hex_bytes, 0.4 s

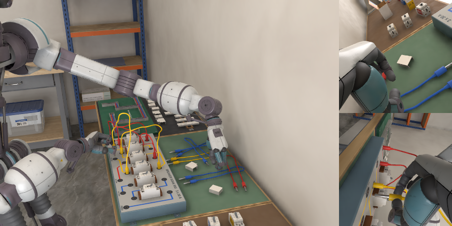R -255 735 1417, 88 37 28, -23 -19 96, 0, tips 24 44 132, 28 70 135, 8 56 78. L 166 790 1311, 1 100 -4, -28 4 96, 9, tips 24 -38 133, 26 -79 136, 8 -55 93. Base. Camera 843, -1 38 92, 100 4 0

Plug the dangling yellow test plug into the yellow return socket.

8738008177E27DA83AFFF800800800800800800800800800800800800800800800ED4800800800800800800800800800800800800
